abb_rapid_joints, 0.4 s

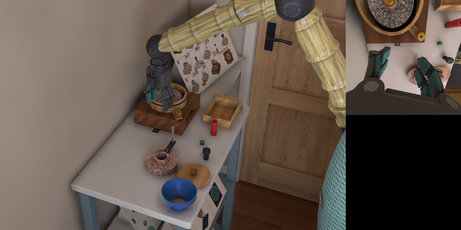R joints 150 0 -10 94 5 -57 110, 774 -318 167, 0 -1 -100, -85 53 -1, 71. Torso joints 528. Camera 504 1055 1158, 13 -79 -60, -99 -16 0
MoveAbsJ [150.2,0.3,-10.2,93.7,5.1,-56.7,110.3], vmax, fine, tool0;
g_MoveTo 71.4;
Set_torso [527.5];

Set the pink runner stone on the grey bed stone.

MoveAbsJ [151.3,-3.9,-2.5,99.4,5.6,-52.2,106.8], vmax, fine, tool0;
